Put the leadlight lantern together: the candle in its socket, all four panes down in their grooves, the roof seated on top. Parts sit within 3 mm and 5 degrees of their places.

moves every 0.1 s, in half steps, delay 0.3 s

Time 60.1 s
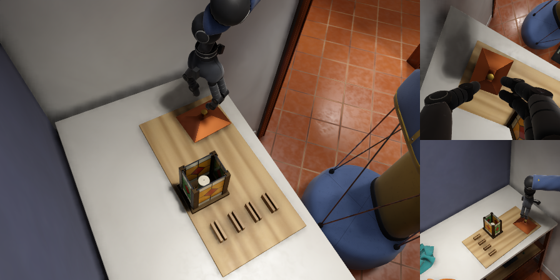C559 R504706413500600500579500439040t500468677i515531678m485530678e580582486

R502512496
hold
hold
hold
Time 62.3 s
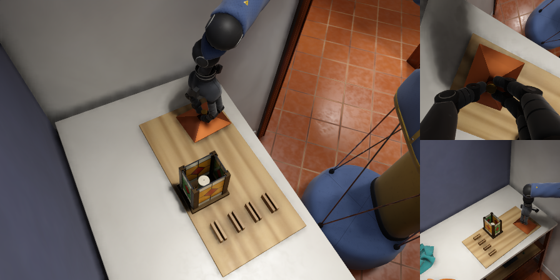C559 R504723413499600500580501439009t500483676i515516678m485513677e574594487

R503450499t500516493
R501430498
R502412496
R501398498501502498500
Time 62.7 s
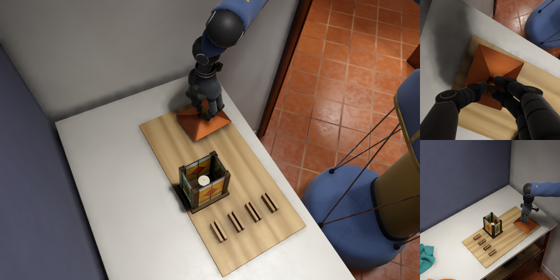C559 R504717413499600500580501439008t500484676i515516678m485513677e576592488

R501390498e525448487
R500388496499502497500e527446481
R502390486e524450473
R501400470501502498500e521452455
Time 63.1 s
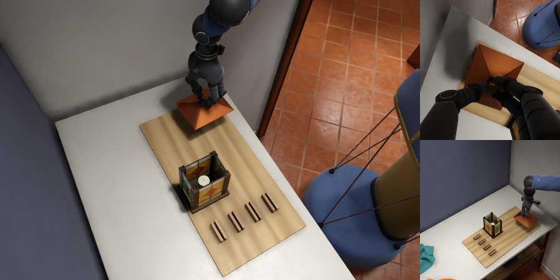C559 R504698413500600500579500439008t500484676i515516678m485513677e581581487

R503434436501502498500e507468431
R503470404501502498500e492492414
R505494389501502498500e481512410
R504496387500502500500e483516411
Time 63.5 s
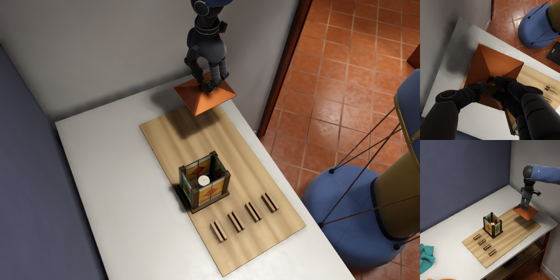C559 R504678407501600499578499438008t500484676i515516678m485513677e586571479

R505496389498502499500e485518411
R505496389e486520408
R505496389500502500500e490522405
R505496389e494524404
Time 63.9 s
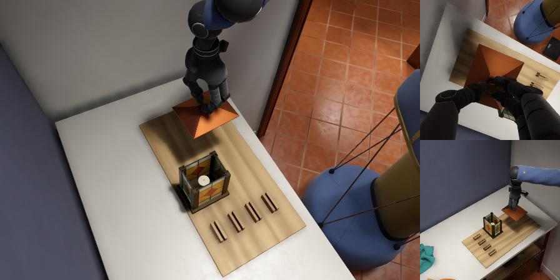C559 R504678383502600499577498437008t500484676i515516678m485513677e583572460

R505500394498502499500e496526405
R505504400
R504518424
R504530448499502502500
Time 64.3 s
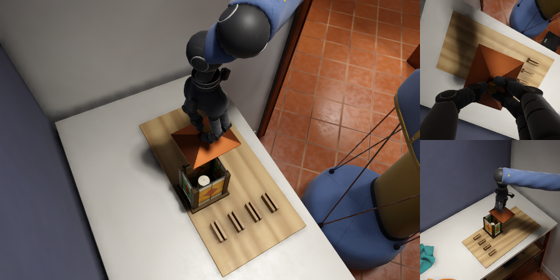C559 R504678361503600499577497436008t500484676i515516678m485513677e582576440

R503532477i500485493
R503524493
R502510501
hold
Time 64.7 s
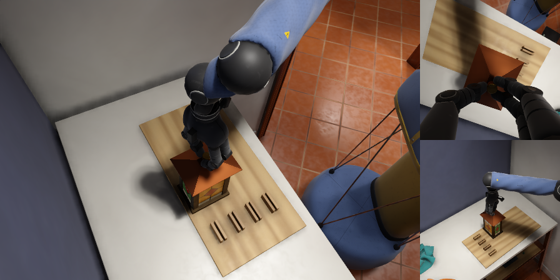C559 R504684348503600499576497435008t500484676i515516678m485513677e581582430

hold
hold
hold
R500500500
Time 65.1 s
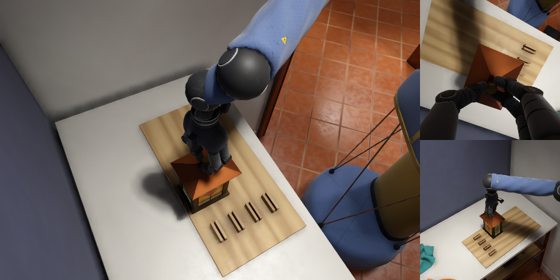C559 R504685348502600498576497435008t500484676i515516678m485513677e580583430

R500502500499502502500
R502504501499504502500
R501502503
R502504501
R503506499
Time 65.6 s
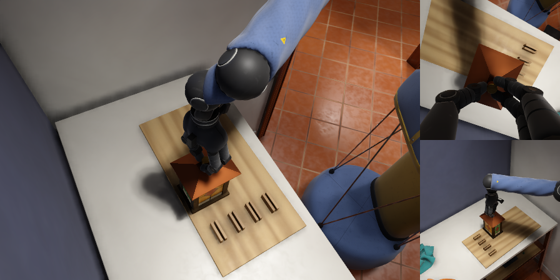C559 R504686348502600498575497434008t500484676i515516678m485513677e579583432

R504506500
R503504499
R503504499
R503506499
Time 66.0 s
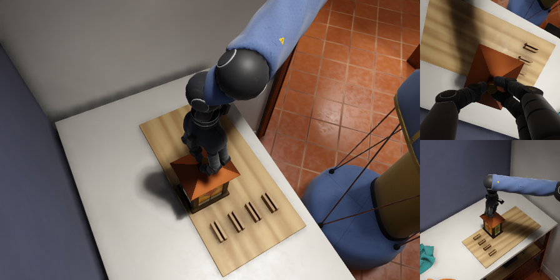C559 R504688349502600498575497434008t500484676i515516678m485513677e579584432

R502506501
R502506501
hold
R503496499
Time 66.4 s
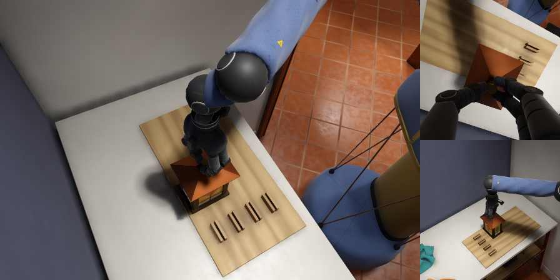C559 R504690349502600498575497434008t500484676i515516678m485513677e578585432

hold
hold
hold
hold
hold
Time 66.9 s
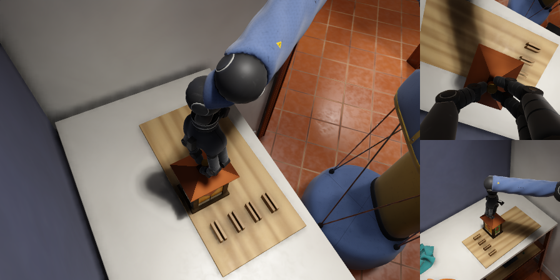C559 R504690349502600498575497434009t500484676i515517678m485513677e578585432

Rt500511496i500489496m500493497
Rt500503499i500497499m500498499
R503494499t500499500i500501500m500501500
R503490499t500498500i500502500m500502500
R503482499t500497500i500503500m500503500
R504474500t500496500i500504500m500505500
R504460500t500487500i500513499m500516500
R506450500499500502500t500480500i500520499m500522500
R513450505496500509500t500481500i500518500m500520500
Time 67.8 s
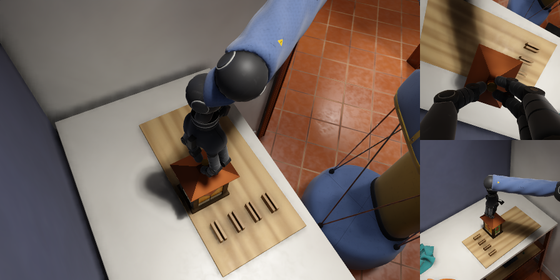C559 R504687349502600498575497434016t500480676i515520678m485517678e579584432

R521454511491500516500i500511500
R529450519486500522500
R536446522484500528500
R541442521483500532500
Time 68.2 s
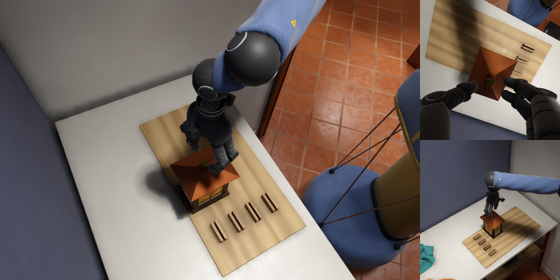C559 R506678350495600495575500434057t500460677i515539678m485539678e581577440

R542444519481500531500e524468614
R542444518481498529500e527472607
R541446517481498529500e527478598
R536450517485500526500e524486584
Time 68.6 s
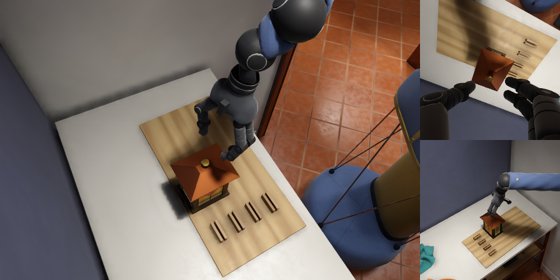C559 R513666354473595483574509433060t500458677i515541678m485540678e585569466

R531456515486500522500e521490569
R524468510490500518500
R516478504494500510500
R509490499496498505500
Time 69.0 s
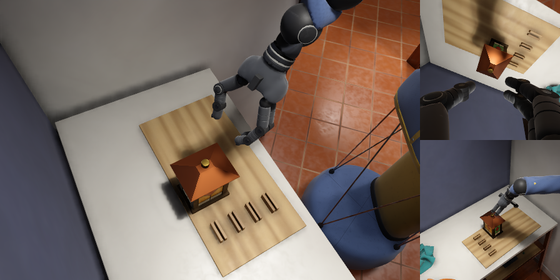C559 R520656358455585473571516432060t500458677i515541678m485540678e592564483

hold
R503500499500500500500
hold
hold
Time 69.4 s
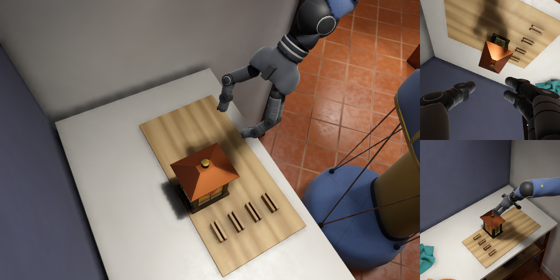C559 R522653359451582469571517432060t500458677i515541678m485540678e593564487

hold
hold
hold
hold
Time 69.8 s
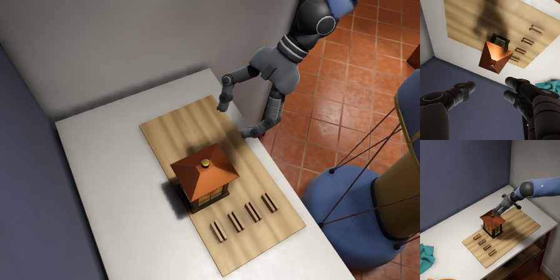C559 R522653359451582470571517431060t500458677i515541678m485540678e593563487

hold
hold
hold
hold
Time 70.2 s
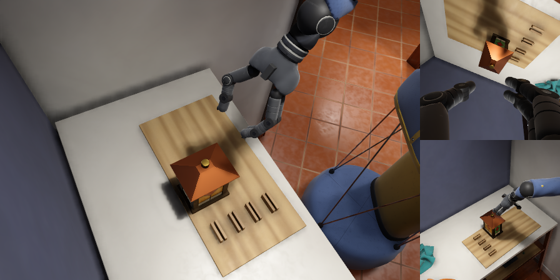C559 R522653359451582470571517431060t500458677i515541678m485540678e593563487

done
